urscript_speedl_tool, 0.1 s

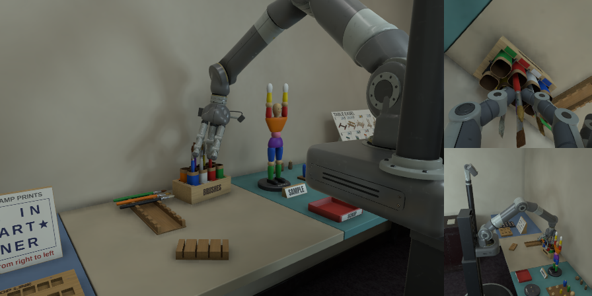R -40 239 1112, -15 99 -4, -13 -6 -99, 7, tips 0 -16 176, 30 119 161, 0 14 179, -30 119 162. Base. Camera 403, 0 20 98, 100 0 0

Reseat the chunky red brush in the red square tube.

speedl(in_tool([0.000, 0.000, 0.000, 0.00, 0.00, 0.00]), a=5)
rq_move(255)
set_thumb([0.000, 0.000, 0.000])
set_index([0.000, 0.000, 0.000])
set_middle([0.000, 0.000, 0.000])
set_ring([0.000, 0.000, 0.000])
set_base([0.000, 0.000, 0.00])
